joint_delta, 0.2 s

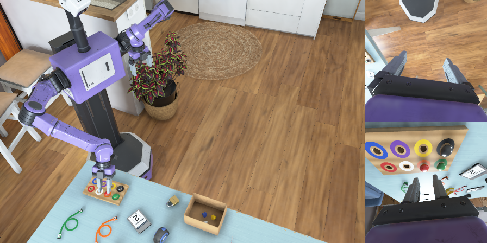R joints 117 41 37 93 -82 -73 131, 591 -363 69, 28 -41 -87, 83 56 0, 34. L joints 145 52 74 125 94 117 -149, 326 150 344, 0 0 -100, 0 100 0, 94. Torso joints 728. Base. Camera 1441 -606 1375, -50 45 -74, 71 70 -5

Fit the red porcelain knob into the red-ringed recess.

R497500498498497503500500 L500499500499500500501500 B500500500
